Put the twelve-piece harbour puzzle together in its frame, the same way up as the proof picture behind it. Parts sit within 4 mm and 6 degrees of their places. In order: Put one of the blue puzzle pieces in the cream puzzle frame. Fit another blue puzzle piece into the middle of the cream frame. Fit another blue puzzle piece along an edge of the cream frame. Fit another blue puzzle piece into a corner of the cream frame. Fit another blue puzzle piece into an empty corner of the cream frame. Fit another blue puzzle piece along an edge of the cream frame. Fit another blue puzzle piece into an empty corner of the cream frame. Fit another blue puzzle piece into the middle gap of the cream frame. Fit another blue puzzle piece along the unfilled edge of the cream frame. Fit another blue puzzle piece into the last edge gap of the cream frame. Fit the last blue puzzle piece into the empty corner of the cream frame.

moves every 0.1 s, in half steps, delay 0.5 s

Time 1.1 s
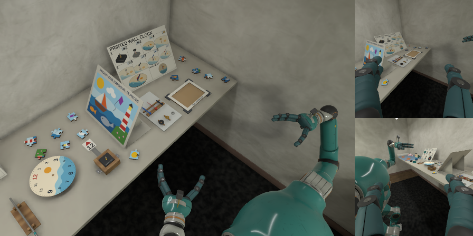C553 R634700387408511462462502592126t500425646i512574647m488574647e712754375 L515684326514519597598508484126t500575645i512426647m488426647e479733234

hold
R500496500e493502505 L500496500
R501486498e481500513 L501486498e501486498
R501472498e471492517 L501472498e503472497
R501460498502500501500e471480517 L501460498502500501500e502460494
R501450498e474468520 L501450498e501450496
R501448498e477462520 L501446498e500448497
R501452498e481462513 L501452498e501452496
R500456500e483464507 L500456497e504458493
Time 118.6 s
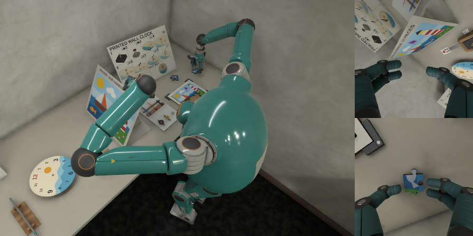C553 R554764556500600500460500592046t500468630i512530631m488531631e601659520 L457682413457576549484546413045t500531630i512469631m488469631e444660325

hold
hold
R505510503503500501500
R508520504
R507522502503502501500
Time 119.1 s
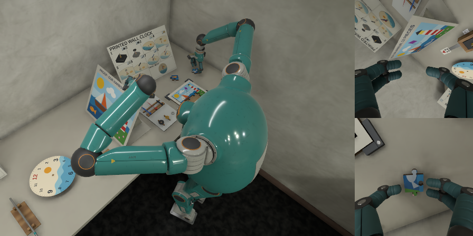C553 R554764555500600500460500592046t500468630i512530631m488531631e602659520 L457682413457576549484546413045t500531630i512469631m488469631e444660325

R503520501t500503500i500496500m500496500
R500512500i500495500m500495500
Rt500504500i500495500m500495500
Rt500501500i500499500m500499500
Rt500503499i500499499m500499499
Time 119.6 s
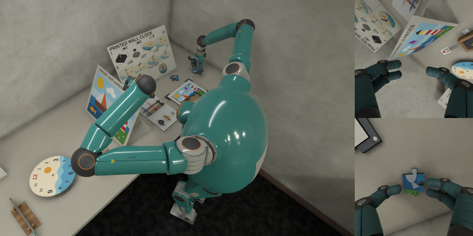C553 R555766556499600501461499592046t500468630i512530631m488531631e602660520 L457682413457576549484546413045t500531630i512469631m488469631e444660325

Rt500504498i500498499m500498499
R500496500
R500486500t500504499i500497499m500497499
R499472496502498499500i500496499
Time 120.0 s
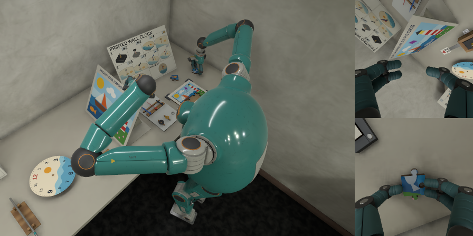C553 R555769556499600502461498592038t500471630i512526631m488527631e601661520 L457682413457576549484546413045t500531630i512469631m488469631e444660325

R497446473510494503500t500505499i500495499m500496499
R497426446518490504500t500506498m500495499
R495440417518484504500
R494470394513480502500
R491492381501476497500
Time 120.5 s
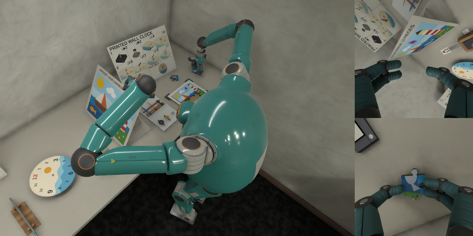C553 R555767556499600502461498592037t500472629i512527630m488527630e602660520 L457682413457576549484546413045t500531630i512469631m488469631e444660325

R489500373489474493500
R488502371482472491500
R490504372480474492500
R490514385485476494500
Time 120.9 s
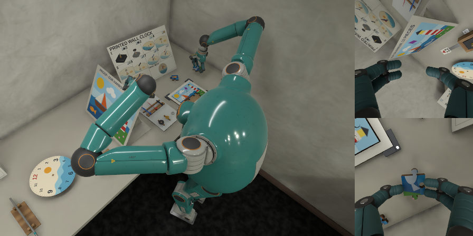C553 R554754543495599514453486587037t500472630i512526631m488526631e614651513 L457681413457576549484546413045t500531630i512469631m488469631e444660325

R492528401492480496500
R494542426495484497500
R496544451496490499500
R498530475
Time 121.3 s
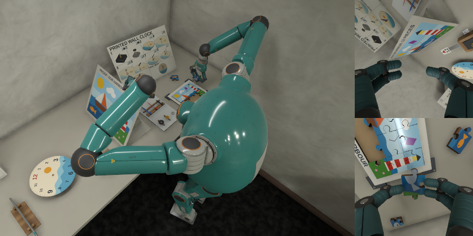C553 R552754515498600506436494577037t500472630i512526631m488526631e613651513 L457682413457576548484546413045t500531630i512469631m488469631e444660325

hold
hold
hold
hold
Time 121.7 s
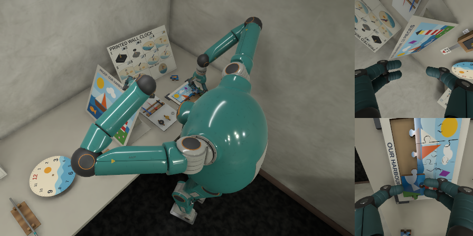C553 R551759497500600501427500568037t500472630i512526631m488526631e607656517 L457682413457576549484546413045t500531630i512469631m488469631e444660325

hold
hold
R501500502
hold
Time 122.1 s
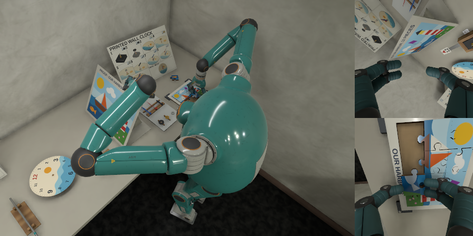C553 R550763494500600500426500567037t500472630i512526631m488526631e605658519 L457682413457576549484546413045t500531630i512469631m488469631e444660325

hold
hold
R503506501
R505510503
R505510503
R503508501
R501506502
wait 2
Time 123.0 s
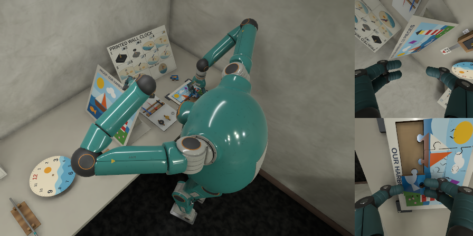C553 R551764495500600500426500567037t500472630i512526631m488526631e605659519 L457682413457576549484546413045t500531630i512469631m488469631e444660325

R497500499
hold
R499500498
R501502497
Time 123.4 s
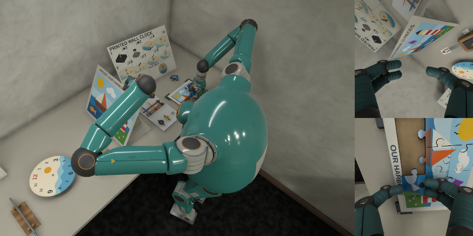C553 R551765495500600500426500567037t500472630i512526631m488526631e605659519 L457682413457576549484546413045t500531630i512469631m488469631e444660325

R502502499
R501502502
hold
hold
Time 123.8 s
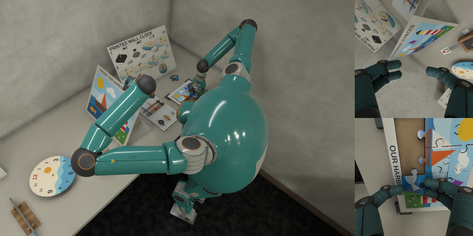C553 R551765495500600500426500567037t500472630i512526631m488526631e604659519 L457682413457576549484546413045t500531630i512469631m488469631e444660325

hold
R500502500500498500500
R500506500e492498501
hold
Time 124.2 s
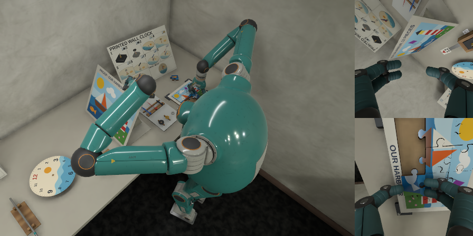C553 R551766495500600500426500567037t500472630i512526631m488526631e604659519 L457682413457576549484546413045t500531630i512469631m488469631e444660325

Rt500504498i500496498m500496498
Rt500501499i500499499m500499499
R502498499t500499500i500501500m500501500
R500496500t500498500i500503500m500503500
R500494500t500496500i500504500m500504500
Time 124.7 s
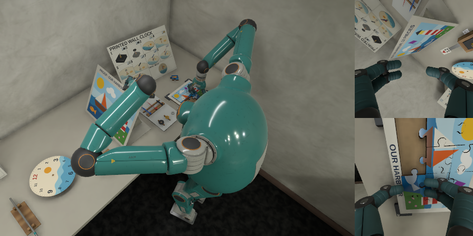C553 R551766495500600500425500566037t500472630i512526631m488526631e603659519 L457682413457576548484546413045t500531630i512469631m488469631e444660325

R500488500i500504500m500504500
R503476503
R516452516504500501500
R532436531506502500500
R550452548508504499500
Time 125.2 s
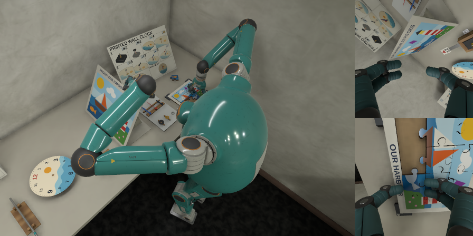C553 R551766495500600500425500566040t500471630i512528631m488528631e604659519 L457682413457576549484546413045t500531630i512469631m488469631e444660325

R562476564508506499500
R572494575508506497500
R578500581508506497500
R579500583512506498500e541478459
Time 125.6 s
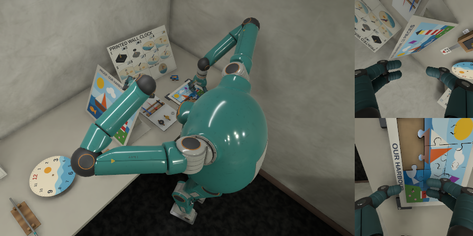C553 R553760496500600501425499566046t500468630i512531631m488531631e608655516 L457682413457576548484546413045t500531630i512469631m488469631e444660325

R579500583516506497500e535484465
R578500581518506496500e525486473
R580502579517508494500e514488480
R571512573513506494500e503496495
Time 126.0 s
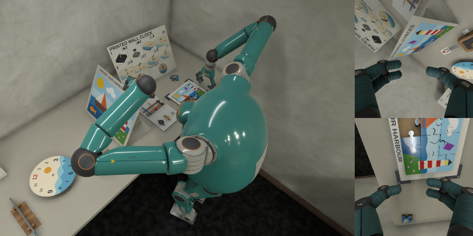C553 R566753509501600506428496569046t500468630i512531631m488531631e622646506 L457682413457576549484546413045t500531630i512469631m488469631e444660325

R560528564507504496500e491506510
R543540547503504497500
R527544531
R513528514502502499500
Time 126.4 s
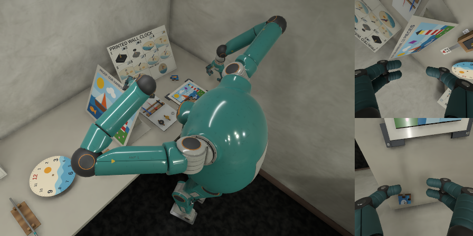C553 R585753530504598518431490572046t500468630i512531631m488531631e631641497 L457681413457576549484546413045t500531630i512469631m488469631e444660324

hold
hold
hold
hold
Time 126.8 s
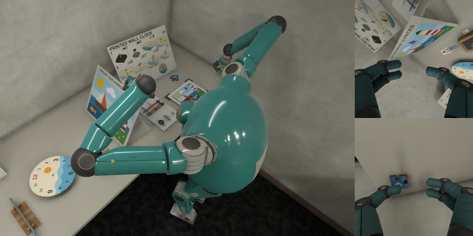C553 R597760542507597522433489574046t500468630i512531631m488531631e627643501 L457682413457576548484546413045t500531630i512469631m488469631e444660325

hold
R504508501
R509516501
R507522502
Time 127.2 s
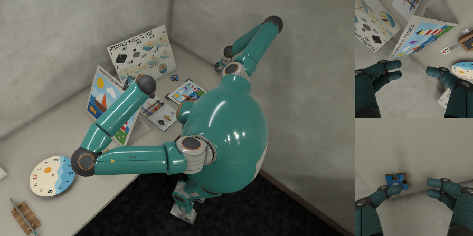C553 R598762543508597522434488574046t500468630i512531631m488531631e627644502 L457681413457576549484546413045t500531630i512469631m488469631e444660325

R502522499
R496514495
R490506491
R482504483
R477504476
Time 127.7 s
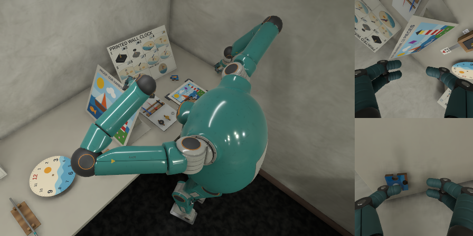C553 R599764543508597523434488574046t500468630i512531631m488531631e626645503 L457682413457576549484546413045t500531630i512469631m488469631e444660325

R475502475
R477502476
R481502481
R485502486
